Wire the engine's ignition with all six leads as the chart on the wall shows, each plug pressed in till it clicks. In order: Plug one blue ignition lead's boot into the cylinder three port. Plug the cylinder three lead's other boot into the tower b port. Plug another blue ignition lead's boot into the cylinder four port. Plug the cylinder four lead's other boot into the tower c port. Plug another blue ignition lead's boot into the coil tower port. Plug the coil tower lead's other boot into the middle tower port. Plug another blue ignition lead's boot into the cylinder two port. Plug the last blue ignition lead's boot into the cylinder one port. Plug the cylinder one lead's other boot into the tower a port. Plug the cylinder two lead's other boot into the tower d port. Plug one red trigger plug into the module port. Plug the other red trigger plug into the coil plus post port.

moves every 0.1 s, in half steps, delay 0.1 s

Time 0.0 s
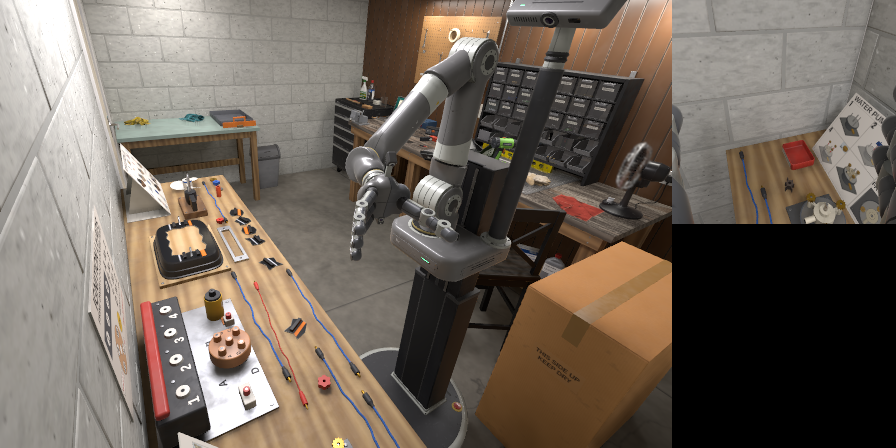C529 R540584392519514403402501481152t500408676i530590678m500590678r470590678e593515502

hold
Ri500503499r500503499
Ri500513494r500513494
Ri500520490r500520490
Ri500528483r500528483
Ri500522485r500522485
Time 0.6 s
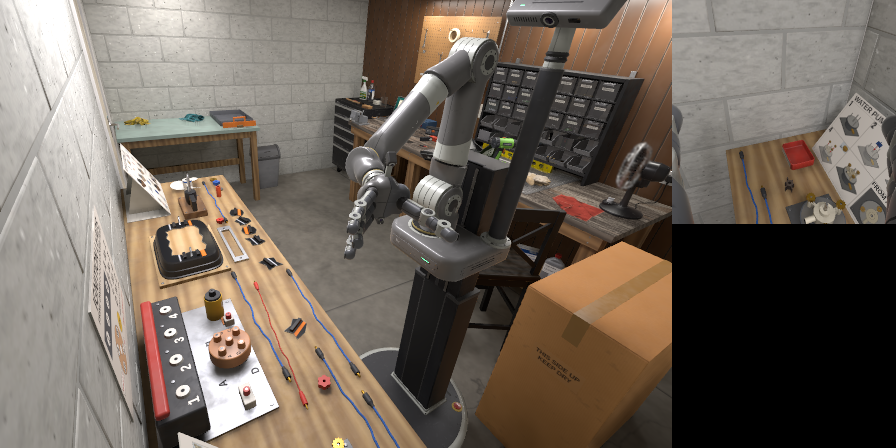C529 R540584392519514403402501481152t500408676i530606671m500590678r470606671e593515502

Ri500512491r500512491
Ri500506495r500506495
Ri500503497r500503497
Rt500501500m500499500
R500500500506500501500t500509500i500502498m500491500r500502498
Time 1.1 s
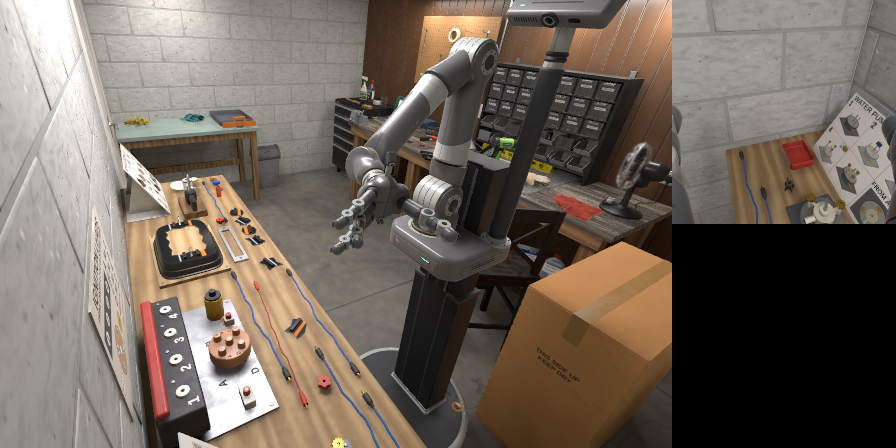C529 R540584392519514403402501481152t500407676i530622659m500590678r470622659e593515502

R500500500519500503500t500512500m500488500
R500498500519500503500t500511499m500489499
Rt500509499m500490499
Rt500508500m500489500
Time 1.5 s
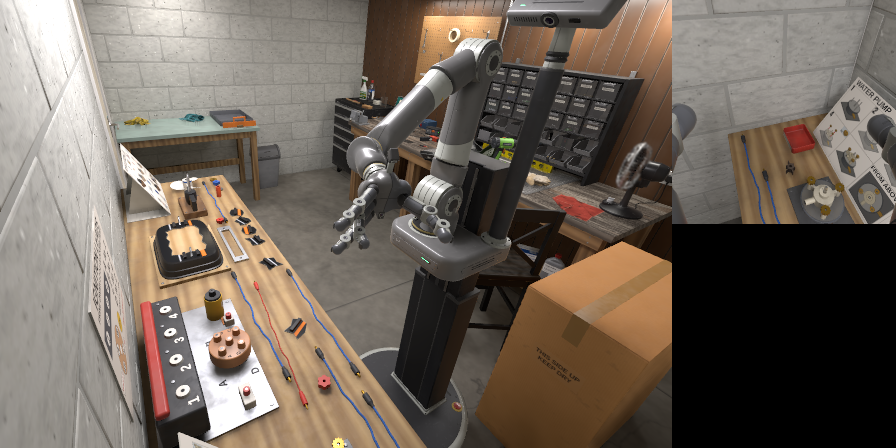C529 R540584392519523405402502481134t500420676i530622660m500577678r470622660e596515504

Rt500507500m500488500
Rt500507500m500488500
Rt500507500m500488500
Rt500507500m500488500 B500500502
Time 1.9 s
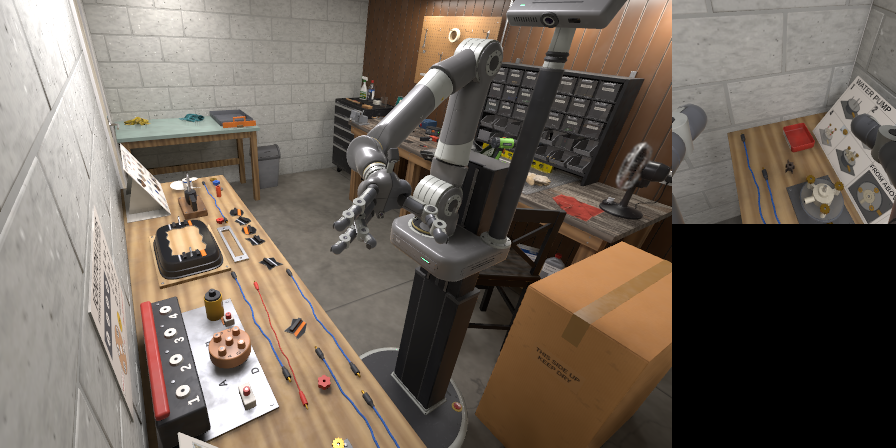C529 R540584392519524405402502481111t500428676i530622660m500563678r470622660e597515504

Rt500508500m500488500 B500500507
Rt500509499m500488498 B500500514
Rt500509500m500488493 B500500522
R502500500t500510500m500488488 B500500529
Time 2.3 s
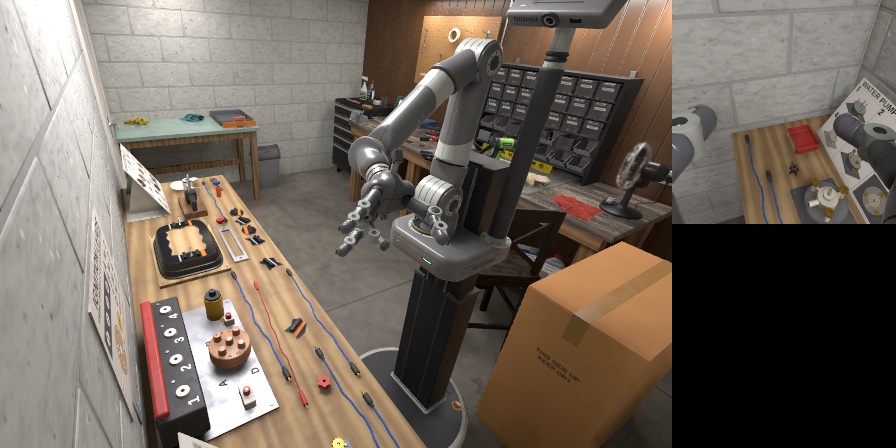C529 R544584390522524405402502478088t500436676i530622660m500548677r470622660e597515504

Rt500510500m500487485 B500500536
Rt500510500m500489489 B500500543
Rt500509498m500490494 B500500549
R502500500t500511491m500492498 B500500554
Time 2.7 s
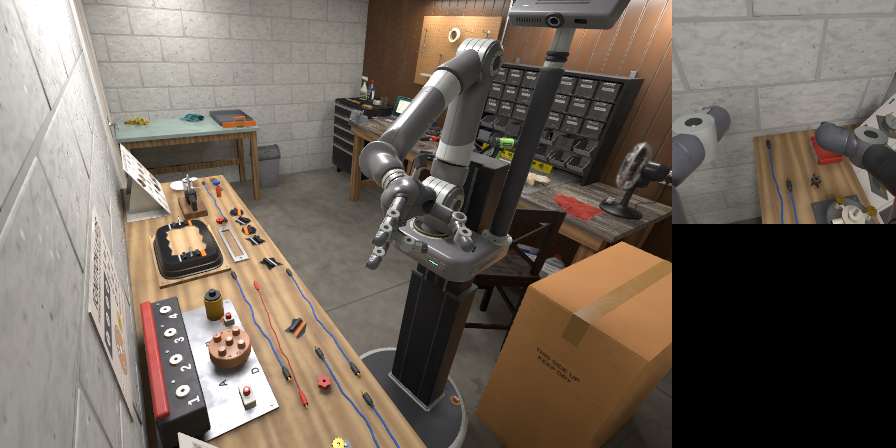C529 R558584384533524408406502467061t500447676i530622660m500532661r470622660e597515503

Rt500512486 B500500560
Rt500512484 B500500565
Rt500511489m500498500 B500500570
Rt500509494 B500500573
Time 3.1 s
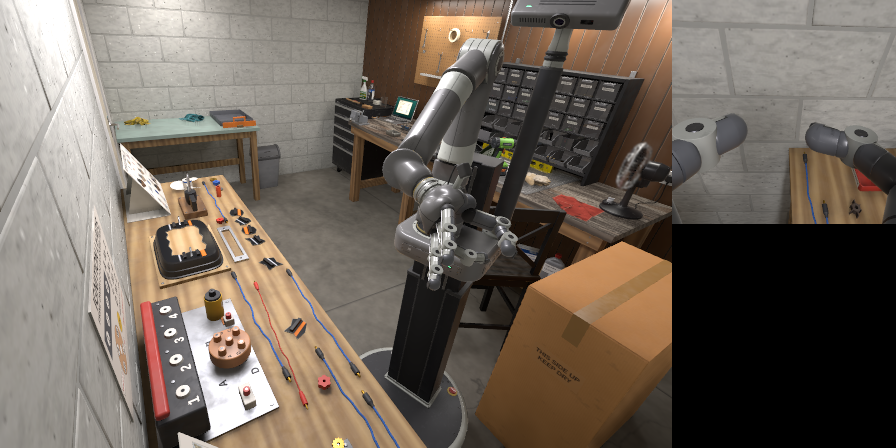C529 R586584377552524418415502447038t500464659i530622660m500525660r470622660e598515503

Rt500507499 B500500576
Rt500506500 B500500579
Rt500496502m500497499 B500500581
Rt500503501i500504496m500500499r500504496 B500500582
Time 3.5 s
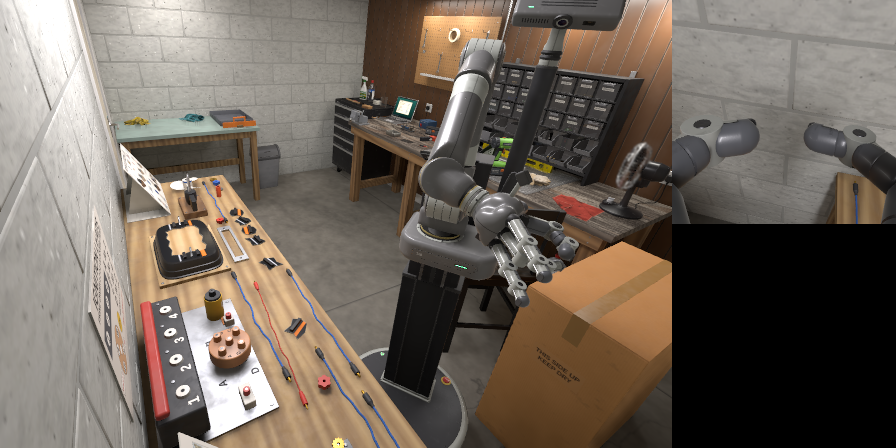C529 R613584377568524430428502431030t500471658i530622660m500524660r470622660e599515502

Rt500503500m500501500 B500500583
R500500500500498500500 B500500582
B500500581
R500500500 B500500580
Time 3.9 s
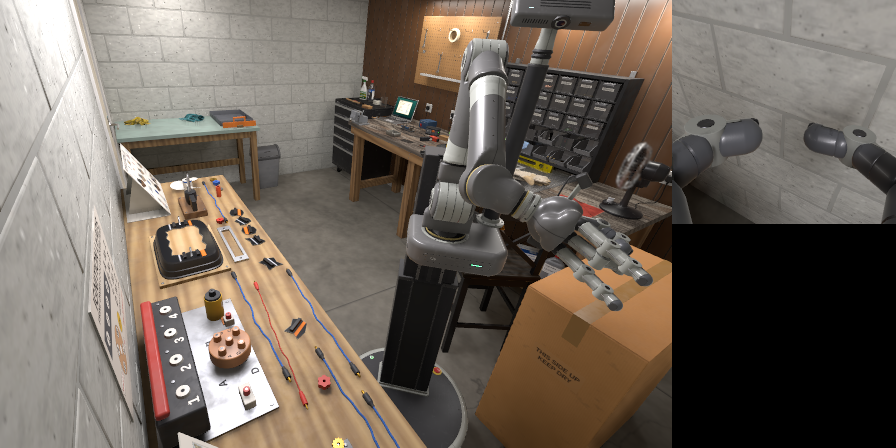C529 R645584384583524450448502414029t500473658i530622659m500525660r470622659e600515501

B500500578
B500500576
B500500572
B500500568
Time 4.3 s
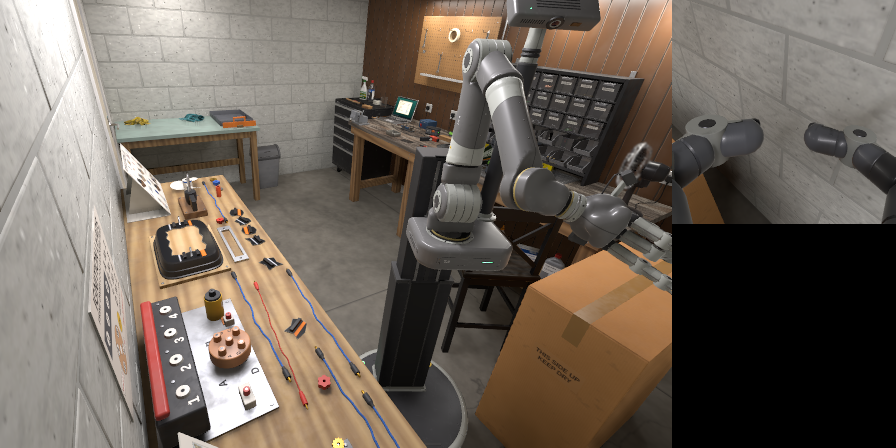C529 R673584398593524471470502405028t500473658i530622659m500525660r470622659e602515501

B500500563
B500500558
B500500552
B500500546
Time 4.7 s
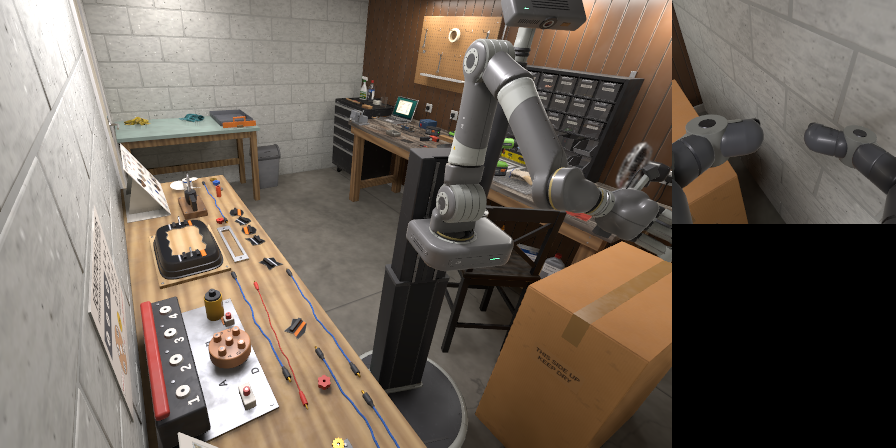C529 R693584413597524489488502401028t500473658i530622659m500525660r470622659e603515501

R498500498 B500500539
B500500533
B500500526
B500500519
